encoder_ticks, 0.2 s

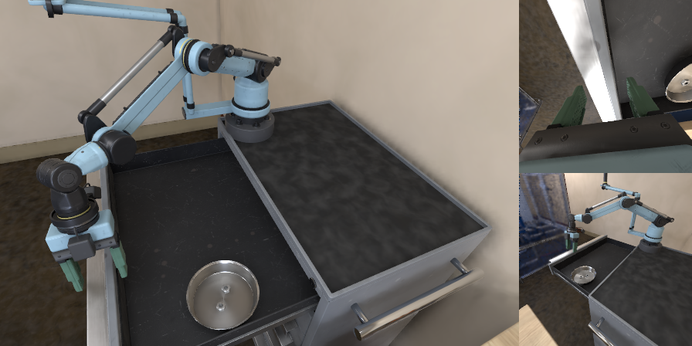R joints 55 70 112 12 83 -54, 380 -458 102, 25 2 -97, 2 100 2, 66. Camera 765 -334 630, -68 34 -65, 40 91 6
2671,2841,3327,2189,2988,1430,66

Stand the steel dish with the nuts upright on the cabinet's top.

2632,2821,3313,2190,3041,1528,32
